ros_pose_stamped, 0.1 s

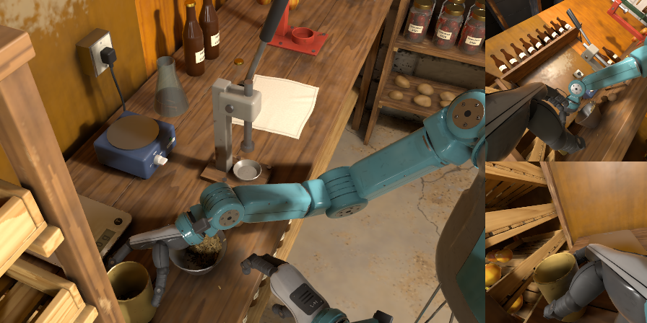R 733 -269 61, 58 64 -51, 74 -67 1, 85, tips 15 -3 124, 21 97 125, 4 97 125. L 522 -154 128, 25 -57 -78, -27 73 -63, 67, tips 15 -5 124, 21 -88 126, 5 -88 125. Camera 703 201 826, -26 -65 -71, -93 36 1
right_pose: {position: {x: 0.7325, y: -0.2693, z: 0.0608}, orientation: {x: -0.794, y: -0.353, z: -0.453, w: 0.198}}
right_gripper: {position: 0.0853}
right_thumb: {thumb_x: 0.0149, thumb_y: -0.0034, thumb_z: 0.1241}
right_index: {index_x: 0.0214, index_y: 0.0968, index_z: 0.1254}
right_middle: {middle_x: 0.0039, middle_y: 0.0970, middle_z: 0.1254}
left_pose: {position: {x: 0.5224, y: -0.1538, z: 0.1279}, orientation: {x: -0.174, y: 0.927, z: -0.324, w: 0.077}}
left_gripper: {position: 0.0672}
left_thumb: {thumb_x: 0.0151, thumb_y: -0.0055, thumb_z: 0.1245}
left_index: {index_x: 0.0213, index_y: -0.0879, index_z: 0.1256}
left_middle: {middle_x: 0.0045, middle_y: -0.0875, middle_z: 0.1250}

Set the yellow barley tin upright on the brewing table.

right_pose: {position: {x: 0.7212, y: -0.2824, z: 0.0750}, orientation: {x: -0.794, y: -0.353, z: -0.453, w: 0.199}}
right_gripper: {position: 0.0960}
right_thumb: {thumb_x: 0.0149, thumb_y: -0.0134, thumb_z: 0.1230}
right_index: {index_x: 0.0214, index_y: 0.1042, index_z: 0.1249}
right_middle: {middle_x: 0.0039, middle_y: 0.1057, middle_z: 0.1253}
left_pose: {position: {x: 0.5222, y: -0.1539, z: 0.1277}, orientation: {x: -0.174, y: 0.927, z: -0.324, w: 0.077}}
left_gripper: {position: 0.0675}
left_thumb: {thumb_x: 0.0152, thumb_y: -0.0056, thumb_z: 0.1245}
left_index: {index_x: 0.0212, index_y: -0.0875, index_z: 0.1254}
left_middle: {middle_x: 0.0046, middle_y: -0.0877, middle_z: 0.1250}
